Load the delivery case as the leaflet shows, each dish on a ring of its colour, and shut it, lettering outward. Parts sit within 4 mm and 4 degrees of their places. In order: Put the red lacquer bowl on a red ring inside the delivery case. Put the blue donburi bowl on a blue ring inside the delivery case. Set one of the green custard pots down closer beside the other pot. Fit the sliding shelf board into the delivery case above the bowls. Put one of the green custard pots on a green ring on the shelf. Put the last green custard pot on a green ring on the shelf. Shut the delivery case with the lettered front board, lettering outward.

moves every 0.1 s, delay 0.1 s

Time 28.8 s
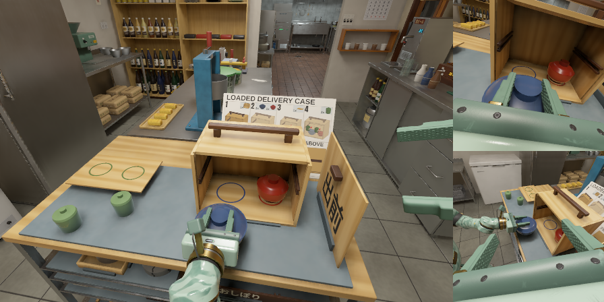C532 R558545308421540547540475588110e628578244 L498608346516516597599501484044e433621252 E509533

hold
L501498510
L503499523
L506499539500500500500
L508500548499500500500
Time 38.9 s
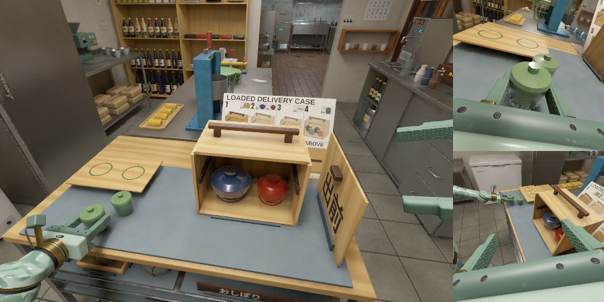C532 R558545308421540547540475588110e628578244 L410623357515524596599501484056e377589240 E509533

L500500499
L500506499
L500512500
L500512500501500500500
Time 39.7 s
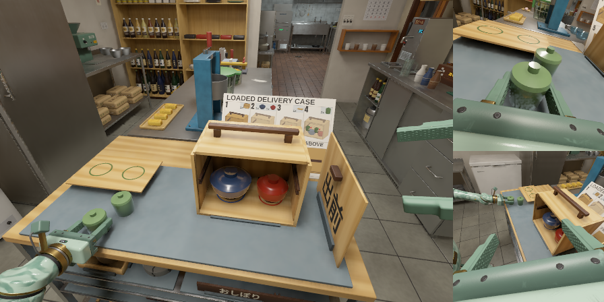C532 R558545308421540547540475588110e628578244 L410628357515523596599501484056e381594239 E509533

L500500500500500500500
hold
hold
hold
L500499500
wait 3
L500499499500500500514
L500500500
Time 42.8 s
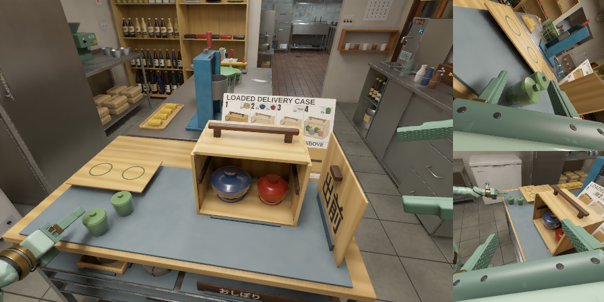C532 R558545308421540547540475588110e628578244 L400616352516520597568427503070e378590229 E509533

L494496515498496482500
L494496517497496482500
L495497519497496482500
L495496521498496482500
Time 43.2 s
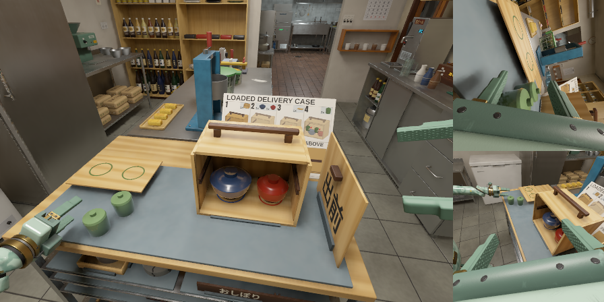C532 R558545308421540547540475588110e628578244 L398615358516519597549413509070e378590235 E509533

L496496522498496482500
L496496523497496481500
L496497524497496482500
L496496525498497482500
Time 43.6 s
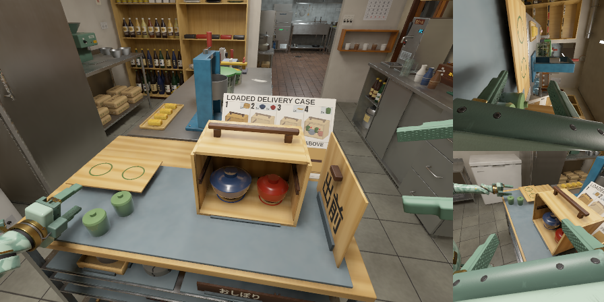C532 R558545308421540547540475588110e628578244 L396614368515518597524404514070e378590245 E509533

L497497521498497485500
L498497516499498489500
L499499509499498494500
L499499504
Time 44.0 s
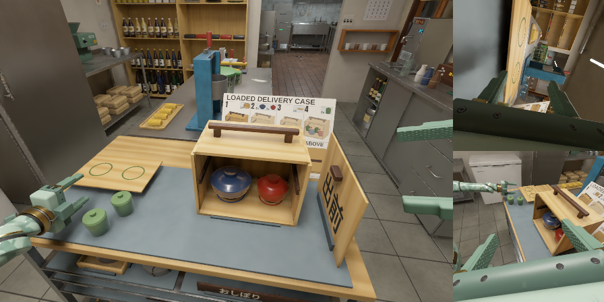C532 R558545308421540547540475588110e628578244 L395612376515516597504401516070e379590251 E509533

hold
hold
L500501500500500500490
L498508505
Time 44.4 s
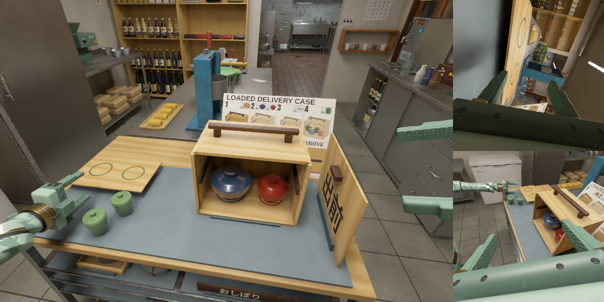C532 R558545308421540547540475588110e628578244 L394613376514517598503401517070e379590252 E509533

L496516511
L494524518501501500500
L494526523
L498518525
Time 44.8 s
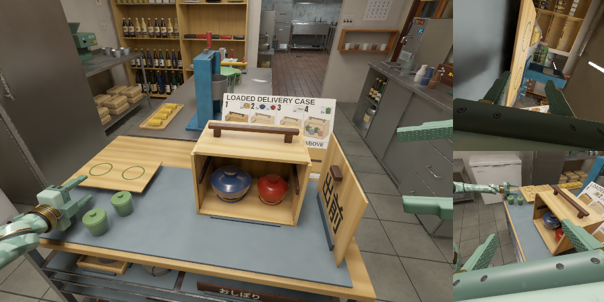C532 R558545308421540547540475588110e628578244 L393620382515516597503401516060e384593260 E509533

L502507524
L504501522
L504501521
L503500520
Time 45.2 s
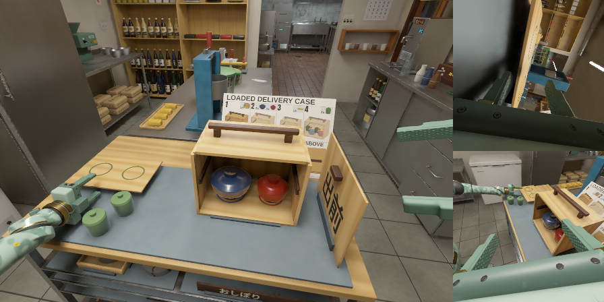C532 R558545308421540547540475588110e628578244 L393624392515516598503401516060e390592271 E509533

L502500517
L502499510
hold
hold
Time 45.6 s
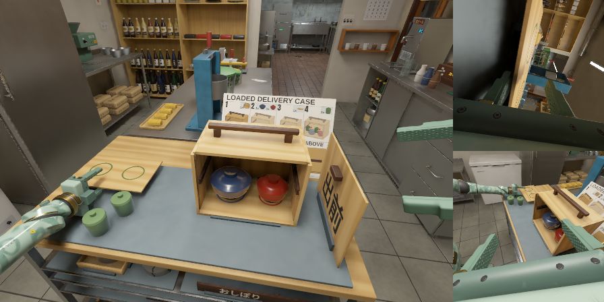C532 R558545308421540547540475588110e628578244 L394624398515516598503401516060e392591276 E509533

L499500499
hold
L500499500500500500460
L500499500500500500460
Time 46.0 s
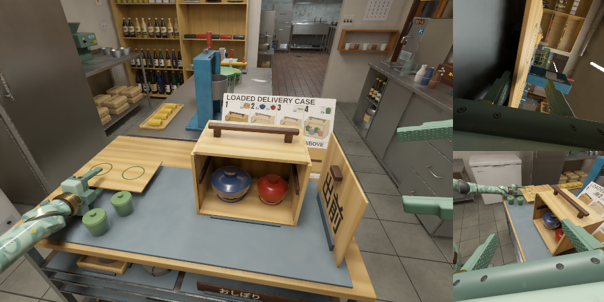C532 R558545308421540547540475588110e628578244 L394624398515516597503401516043e392591276 E509533

L500499499500500500460
L500500499500500500480
hold
hold
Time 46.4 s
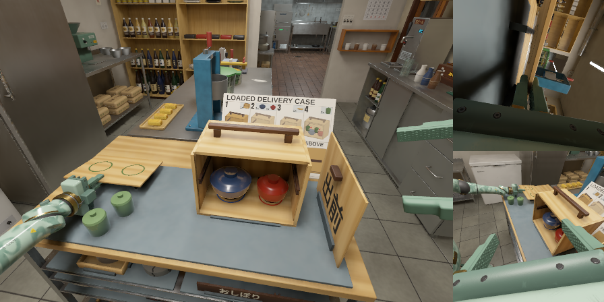C532 R558545308421540547540475588110e628578244 L394623398515515598503401515006e392591276 E509533

hold
hold
hold
hold
Le501502499
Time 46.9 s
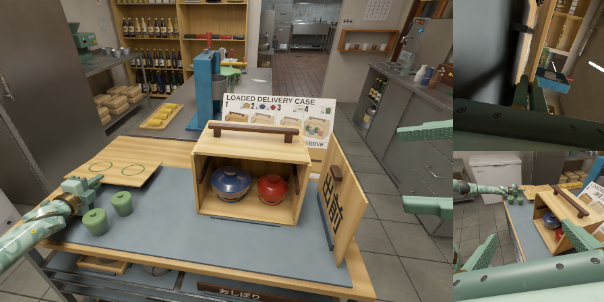C532 R558545308421540547540475588110e628578244 L394623398515515598503401515006e393592276 E509533

hold
Le504505498
hold
Le505506499
